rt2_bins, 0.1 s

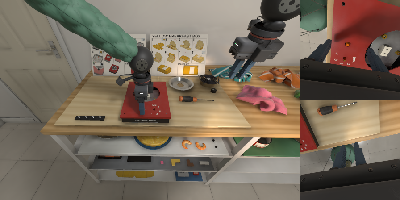R 528 -304 264, 14 0 -99, 0 -100 0, 21. L 545 36 101, 0 0 -100, 100 -2 0, 90. Base. Camera 145 -4 476, 75 2 -66, 2 -100 0

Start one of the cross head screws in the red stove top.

0 128 128 128 128 128 128 207 127 148 129 128 128 119 69 128 128 128
